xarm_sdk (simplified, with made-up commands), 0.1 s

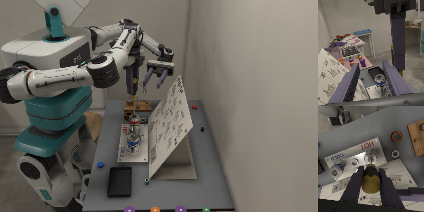R 317 137 251, 0 1 -100, 18 98 1, 32. L 389 182 267, 0 -99 -13, -100 0 0, 52. Base. Camera 723 -858 840, -23 81 -53, 96 29 3
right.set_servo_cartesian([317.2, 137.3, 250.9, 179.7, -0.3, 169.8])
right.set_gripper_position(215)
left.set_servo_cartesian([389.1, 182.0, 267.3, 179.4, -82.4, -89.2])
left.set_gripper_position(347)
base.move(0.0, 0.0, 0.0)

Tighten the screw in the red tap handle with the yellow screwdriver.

right.set_servo_cartesian([318.1, 137.8, 247.9, 180.1, 0.1, 140.3])
right.set_gripper_position(0)
left.set_servo_cartesian([389.5, 182.2, 266.9, 179.4, -82.5, -89.2])
base.move(0.1, 0.0, 0.0)
